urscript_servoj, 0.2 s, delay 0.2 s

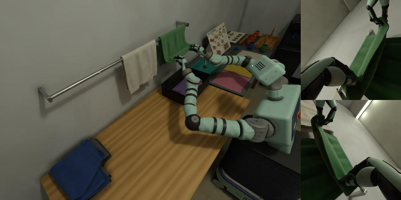R joints 102 61 -56 100 -11 -50 88, 742 -109 1124, 100 5 -7, 5 41 91, 0, tips 11 39 104, 17 49 106, 4 51 106. L joints 103 61 -57 100 -10 -52 88, 741 106 1127, 100 -3 -7, -5 40 -91, 0, tips 12 -40 104, 18 -49 106, 4 -50 107. Torso joints 71. Base. Camera 195 890 1644, 54 -50 -68, -73 -67 -9
servoj([1.7721, 1.0733, -0.9780, 1.7419, -0.1923, -0.8690, 1.5350]) # right
rq_move(255) # right
set_thumb([0.011, 0.039, 0.104]) # right
set_index([0.017, 0.049, 0.106]) # right
set_middle([0.004, 0.051, 0.106]) # right
servoj([1.7892, 1.0673, -0.9908, 1.7457, -0.1707, -0.9039, 1.5345]) # left
rq_move(255) # left
set_thumb([0.012, -0.040, 0.104]) # left
set_index([0.018, -0.049, 0.106]) # left
set_middle([0.004, -0.050, 0.107]) # left
set_torso([0.071])
set_base([0.000, 0.000, 0.0000])

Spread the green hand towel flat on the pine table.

servoj([1.8587, 1.1146, -0.8922, 1.8199, 0.1965, -0.9935, 1.5297]) # right
set_thumb([0.018, 0.071, 0.087]) # right
set_index([0.017, 0.027, 0.095]) # right
set_middle([0.004, 0.038, 0.100]) # right
servoj([1.8887, 1.1072, -0.9216, 1.8235, 0.2067, -1.0445, 1.5507]) # left
set_thumb([0.018, -0.072, 0.087]) # left
set_index([0.016, -0.026, 0.095]) # left
set_middle([0.004, -0.036, 0.100]) # left
